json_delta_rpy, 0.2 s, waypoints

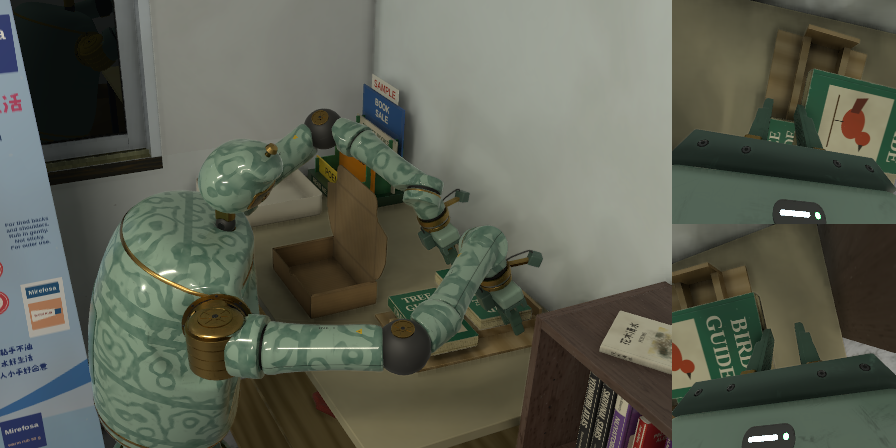R 712 -89 930, 41 9 -91, 23 -97 1, 30. L 655 157 931, 41 10 -91, 22 -98 0, 31. Base. Camera 152 -1435 1877, 13 88 -46, 99 -14 2

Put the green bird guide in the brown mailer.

{"right": {"position": {"x": -38.7, "y": -15.2, "z": 20.2}, "rotation": {"roll": 1.0, "pitch": 0.1, "yaw": 3.5}, "grip": 0.30}, "left": {"position": {"x": -46.9, "y": -30.8, "z": 21.2}, "rotation": {"roll": -0.5, "pitch": 0.0, "yaw": 2.0}, "grip": 0.30}}
